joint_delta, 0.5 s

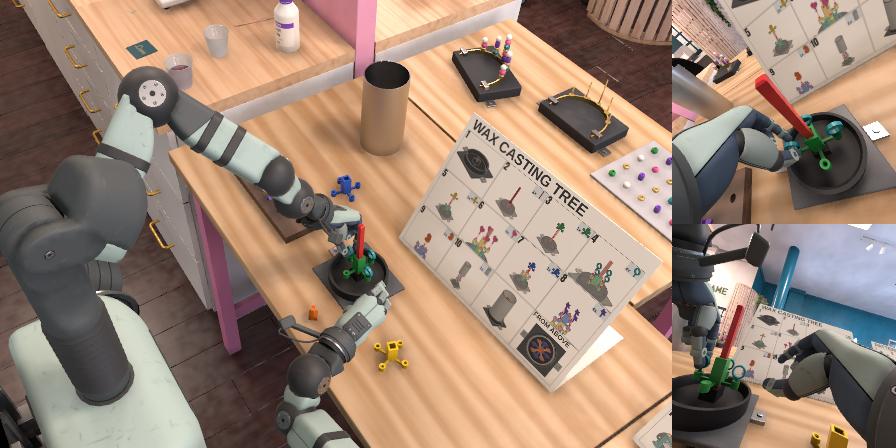R joints 55 15 77 110 -81 47 -135, 508 72 86, 68 55 -49, 68 -21 70, 17, tips 13 19 105, 13 59 105, 5 37 62, -8 34 56. L joints 134 32 32 113 35 12 3, 541 188 64, 2 -26 -97, -96 -28 5, 5, tips 13 -27 105, 13 -52 105, 5 -37 62, -8 -34 56. Torso joints 682. Base. Camera 65 -477 1093, 36 54 -76, 84 -54 1

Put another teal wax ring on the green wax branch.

R500500500500501500501499t500500500i500500500m500500500r500500500 L506498495526498550499501t500500500i500500500m500500501r500500501 B500500500
